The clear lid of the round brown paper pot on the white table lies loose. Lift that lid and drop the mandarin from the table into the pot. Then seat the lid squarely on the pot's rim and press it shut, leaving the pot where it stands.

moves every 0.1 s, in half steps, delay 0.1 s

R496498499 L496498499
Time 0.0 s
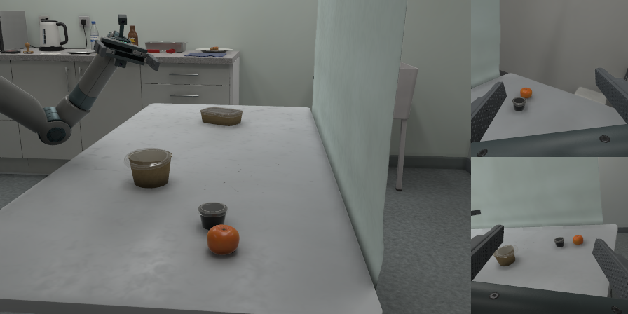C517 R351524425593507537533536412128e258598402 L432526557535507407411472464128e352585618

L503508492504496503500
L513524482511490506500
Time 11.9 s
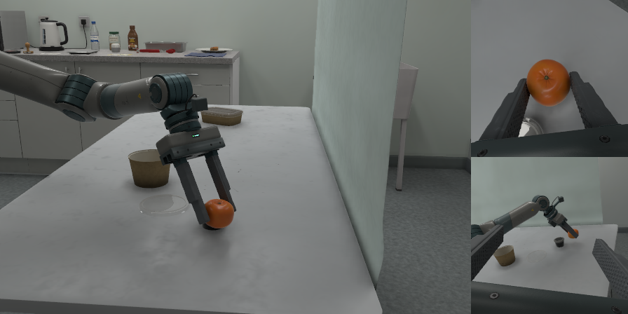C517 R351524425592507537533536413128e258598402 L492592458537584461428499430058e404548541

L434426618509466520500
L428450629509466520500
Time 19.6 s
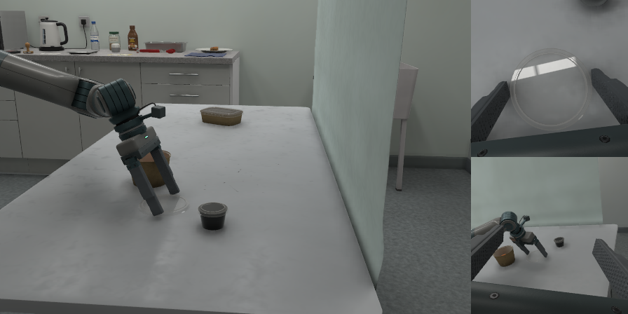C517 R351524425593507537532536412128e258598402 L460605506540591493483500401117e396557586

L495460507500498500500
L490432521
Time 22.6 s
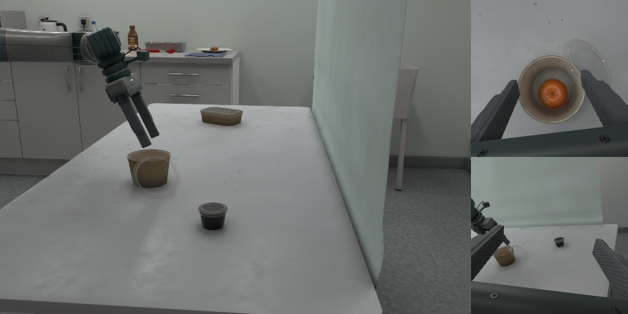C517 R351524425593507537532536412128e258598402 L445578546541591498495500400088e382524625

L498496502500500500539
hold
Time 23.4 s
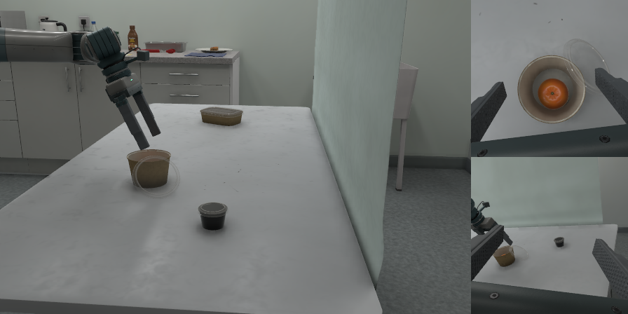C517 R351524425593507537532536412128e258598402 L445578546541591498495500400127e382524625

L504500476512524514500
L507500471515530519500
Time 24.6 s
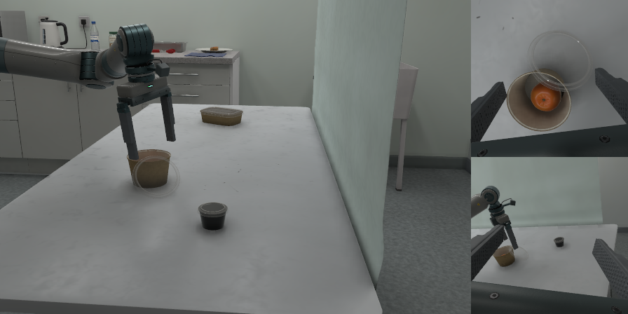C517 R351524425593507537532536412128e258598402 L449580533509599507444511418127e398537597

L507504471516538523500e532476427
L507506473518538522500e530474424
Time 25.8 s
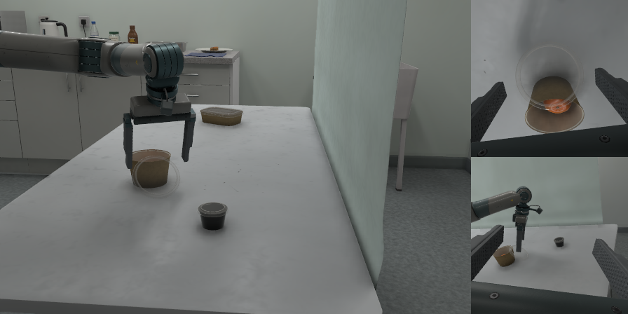C517 R351524425593507537532536412128e258598402 L453585522486594532408500460127e408526567

hold
hold
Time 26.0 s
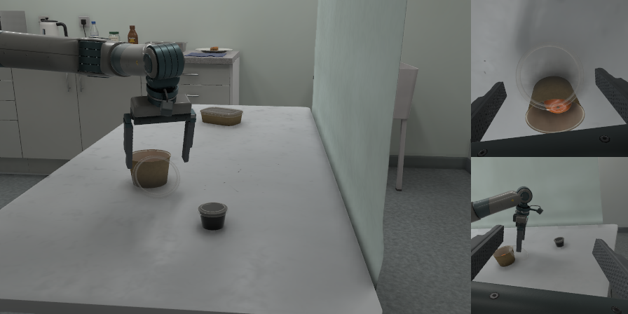C517 R351524426593507537532536412128e258598402 L453585522486593533408500461127e408526566

L495510505e500498502
L494524511500502500500e501494504
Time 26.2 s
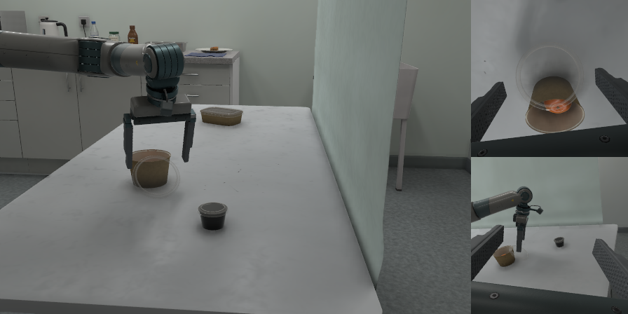C517 R351524425593507537532536412128e258598402 L453585522486594533408500461127e408526566

L493538517e500492510
L491546519e500492512
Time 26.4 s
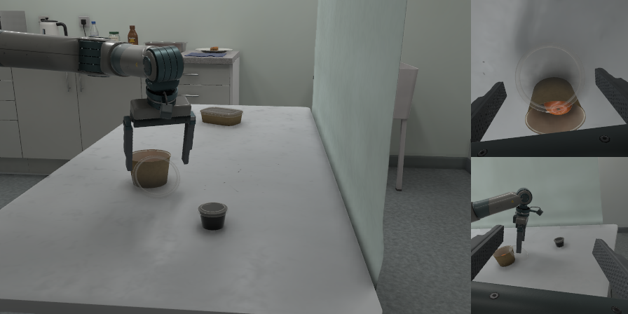C517 R351524425593507537532536412128e258598402 L453587523486593533408500461127e408525567

L491544517
L491536515
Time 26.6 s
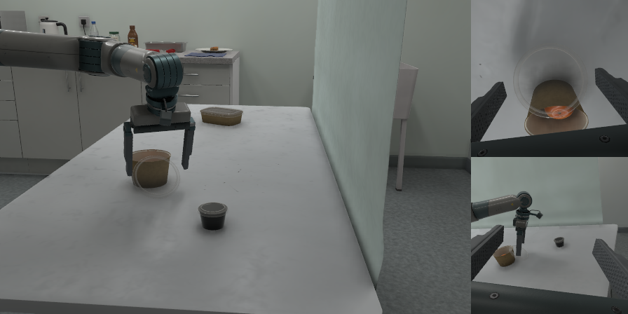C517 R351524425593507537532536412128e258598402 L452591525486593533408500461127e408525569

L494528511
L494524509
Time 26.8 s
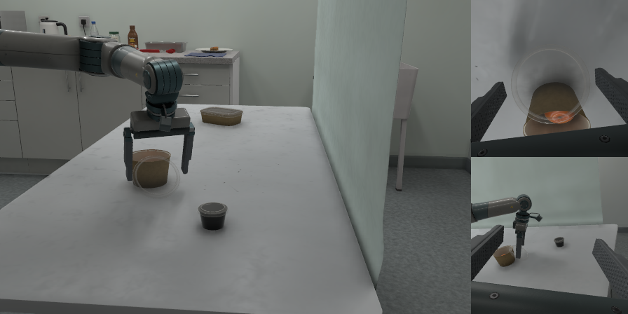C517 R351524425593507537532536412128e258598402 L452594526486593533408500461127e408525570

hold
L495508503
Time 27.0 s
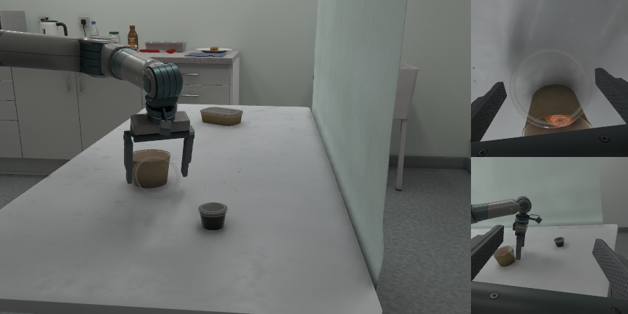C517 R351524425593507537532536412128e258598402 L451596526486593533408500461127e408525571

hold
L496498501500500500497
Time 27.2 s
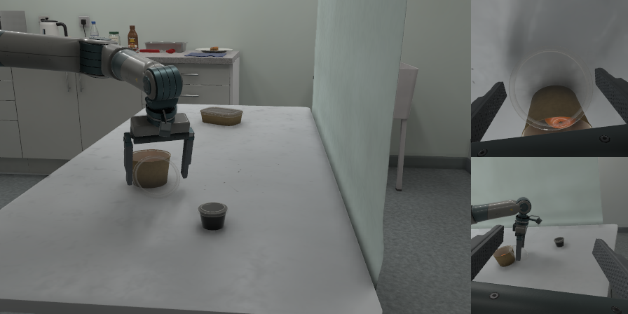C517 R351524425593507537532536412128e258598402 L451597527486593533408500461127e407526571

L496496501500500500496
hold
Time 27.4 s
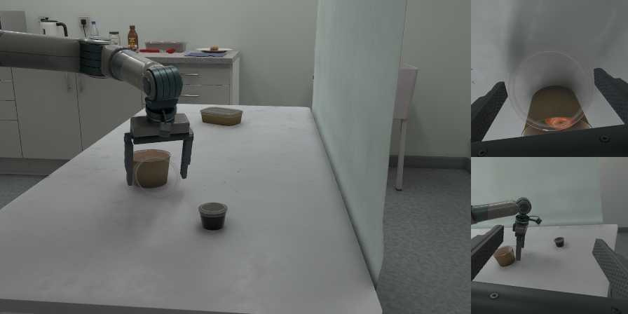C517 R351524425593507537532536412128e258598402 L451597527486593533408500461123e407526571

L498496500500500500497
L498498500
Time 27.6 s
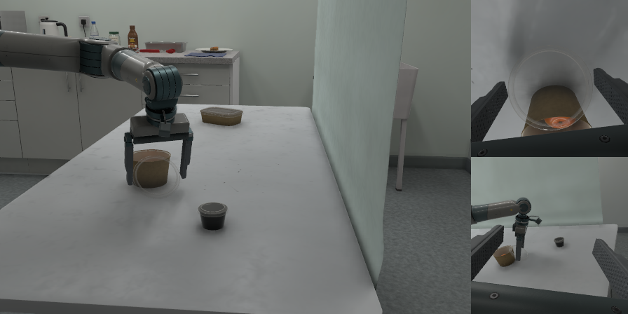C517 R351524425593507537532536412128e258598402 L451597527486593533408500461120e407526571

L498498500500500500497
hold
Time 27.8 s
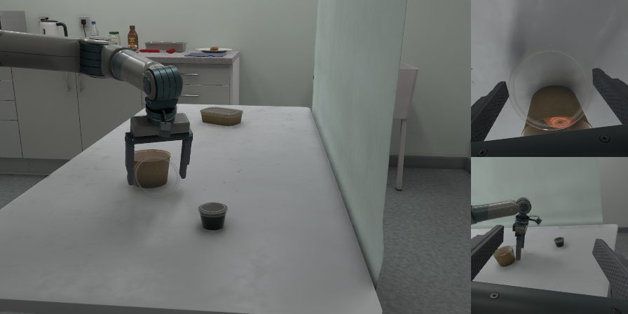C517 R351524425593507537532536412128e258598402 L451597527486593533408500461120e407526571

hold
L498498500500500500496
L498498500500500500508
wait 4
L499480496499496496500
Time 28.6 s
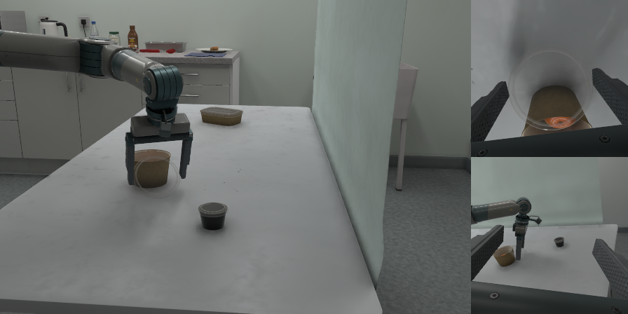C517 R351524425593507537532536412128e258598402 L451597527486593533408500461120e407526571

L499464494495490493500
L496452497492480486500
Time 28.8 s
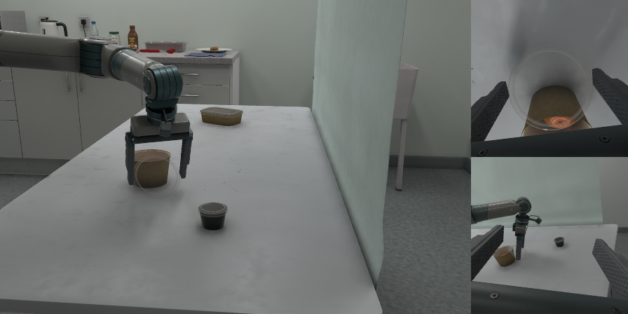C517 R351524425593507537532536412128e258598402 L451596526487594532408500461120e407526571

L495450505487472481500
L492456511484466477500
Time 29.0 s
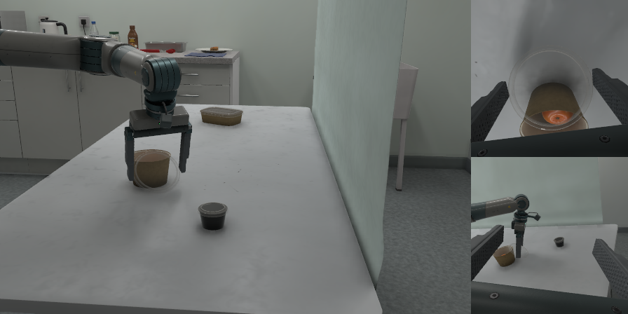C517 R351524425592507537532536413128e258598402 L451593526488595530410503456120e407525573

L491460515482462476500
L491464517482460476500
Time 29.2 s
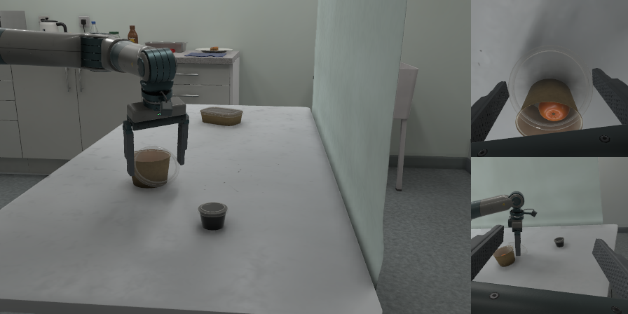C517 R351524425592507537533536412128e258598402 L451589527492597524415507447120e406523578

L491468519482460476500
L488470520482462476500
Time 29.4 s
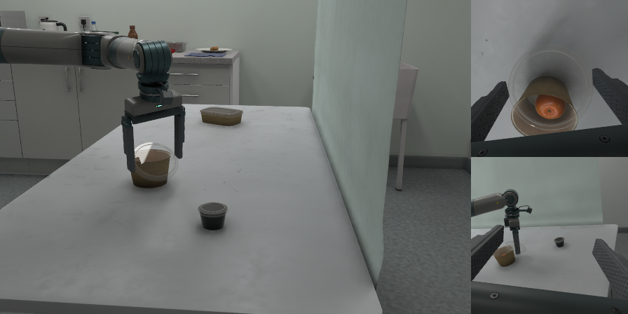C517 R351524426592507537533536412128e258598402 L450587528496598519422509438120e405522584

L488474522482462476500
L487478526482462476500
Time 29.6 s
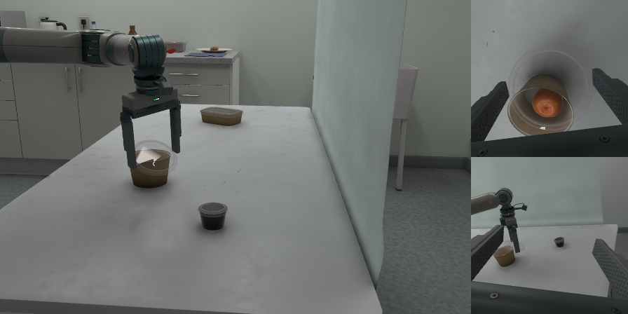C517 R351524425592507537533536413128e258598402 L450585530501599514430511429120e403521590

L489480526482460474500
L489484528482460474500
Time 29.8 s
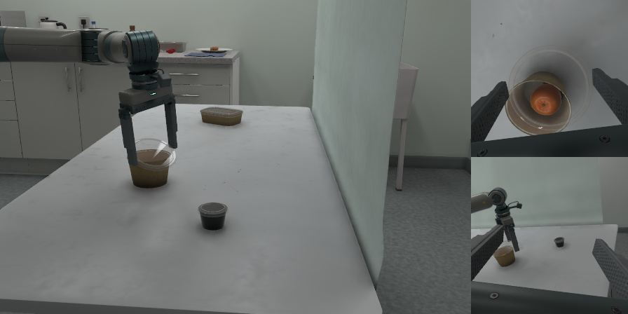C517 R351524425592507537533536413128e258598402 L449583532507599510439512422120e400521596

L487484528482462474500
L486486530482462476500
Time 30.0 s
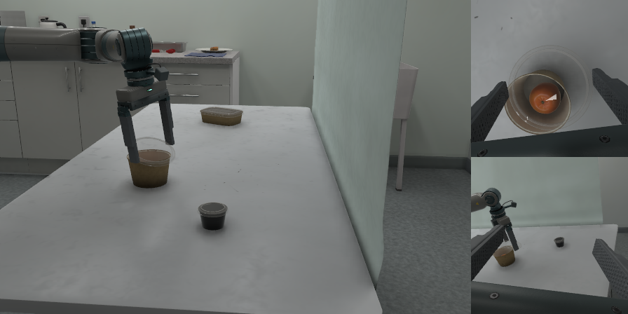C517 R351524426592507537533536413128e258598402 L448582534513599506449512415120e397520602

L486488532482462476500
L486490534482462476500
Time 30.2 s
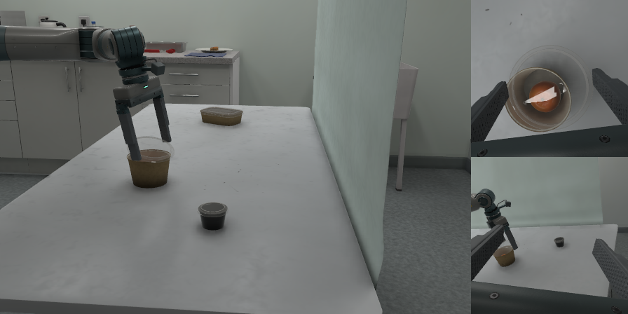C517 R351524425592507537533536413128e258598402 L447581537519598503459511410120e394520608

L486492534482462476500
L486492534482462476500
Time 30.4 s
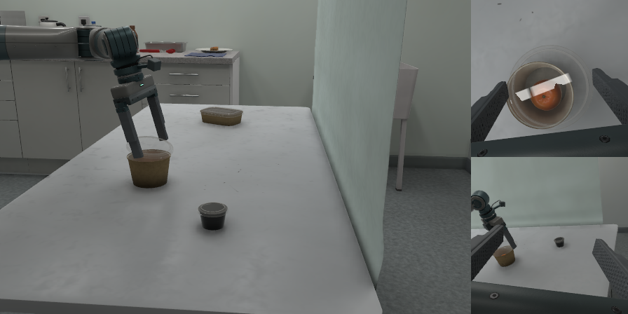C517 R351524425592507537533536412128e258598402 L447581539526597500469508405120e391519613

L488492534484462477500
L488492530486466479500
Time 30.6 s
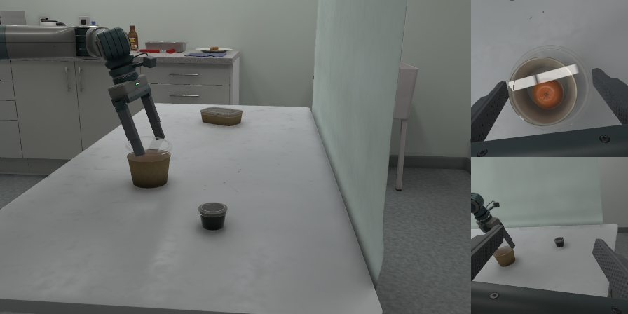C517 R351524426592507537533536412128e258598402 L446580542532595499480505402120e387519618

L489494526489472482500
hold
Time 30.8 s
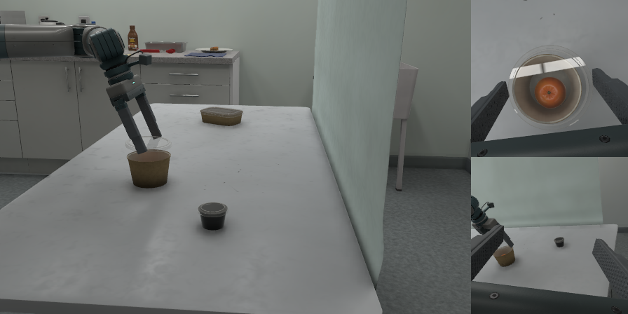C517 R351524426592507537533536412128e258598402 L445580545538593498490502401120e384518622

L494496509495492493500
hold
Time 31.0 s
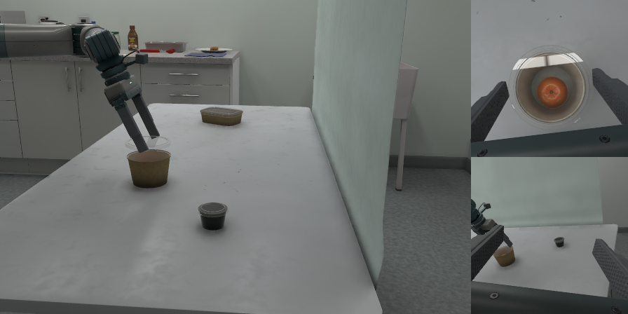C517 R351524425593507537532536412128e258598402 L444580546541591498494501400120e382518624

hold
hold
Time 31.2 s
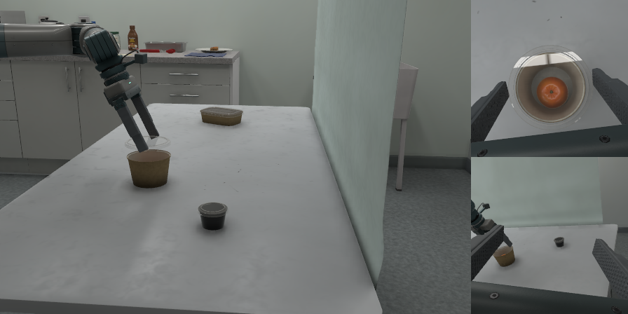C517 R351524425593507537532536412128e258598402 L444580546541591498495500400120e382518625

hold
L497514504502498490500
L495530503501498484500
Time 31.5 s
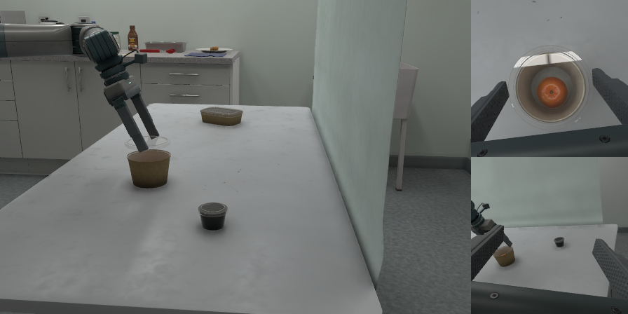C517 R351524425593507537532536412128e258598402 L444580546541591498495500400120e381517625

L493540503499498482500
L494538501499500486500
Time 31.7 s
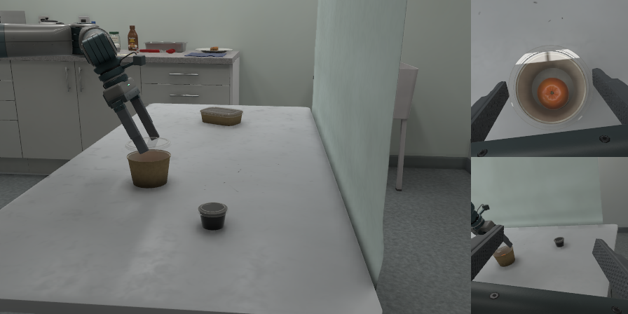C517 R351524425593507537532536412128e258598402 L444582547545590499496501400120e381518626

L498526500
L502516500500500500500
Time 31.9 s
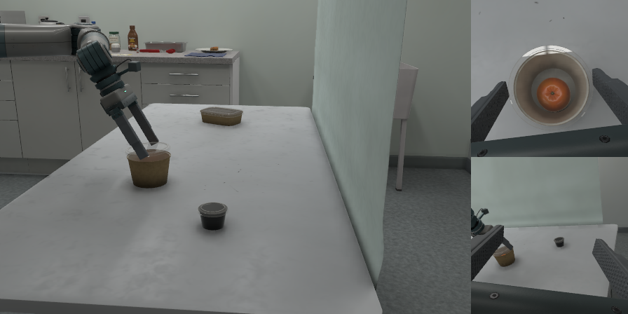C517 R351524425592507537532536412128e258598402 L444585547549587498496500400120e380518627

L504510499501500508500
L502508498502500513500
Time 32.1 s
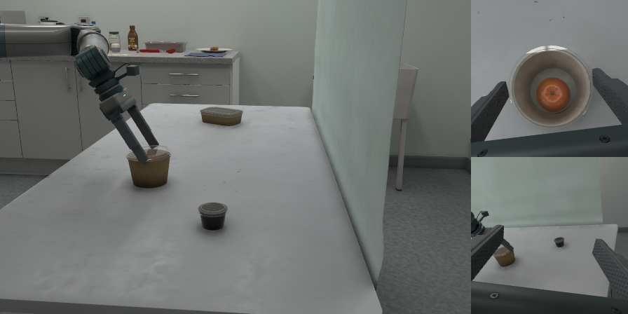C517 R351524426593507537532536412128e258598402 L444587547550587498496500400120e380518627

L500506500501500514500
L496506499500500512510
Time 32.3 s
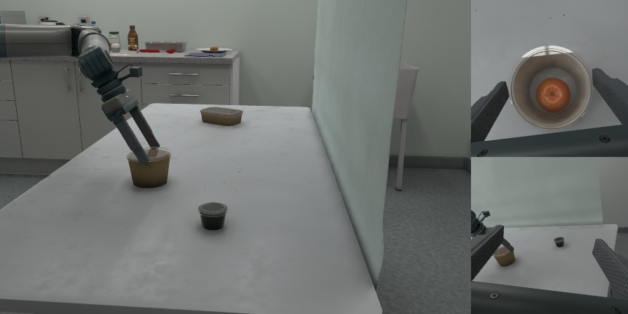C517 R351524425593507537532536412128e258598402 L445588547547588498496500400120e381519626

L496504499
L496502499499500504500
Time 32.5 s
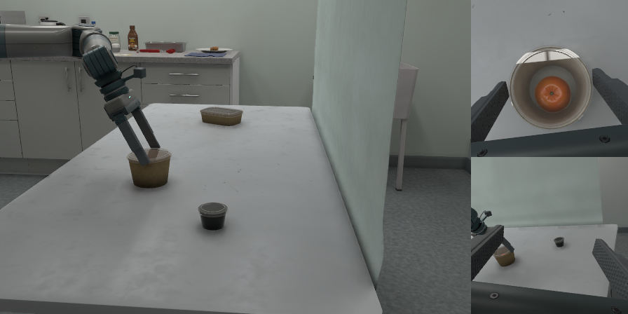C517 R351524425593507537532536412128e258598402 L445588547544590499496501400120e382519625

hold
L498496500
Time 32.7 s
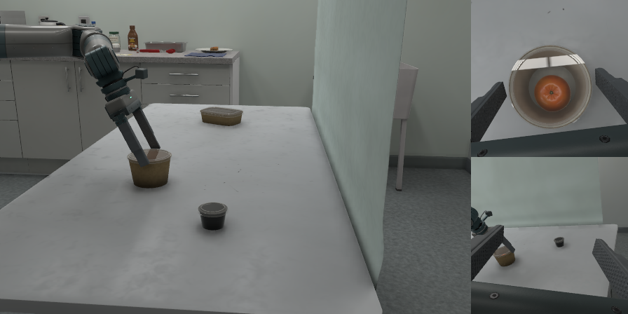C517 R351524425593507537532536412128e258598402 L445589547542591498496500400128e382519625

L500486500
L502476500
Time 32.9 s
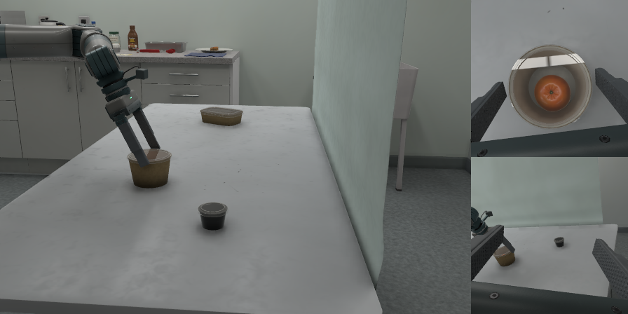C517 R351524425593507537532536412128e258598402 L445589547542591498496500400128e382519625

L504468501
L504466501
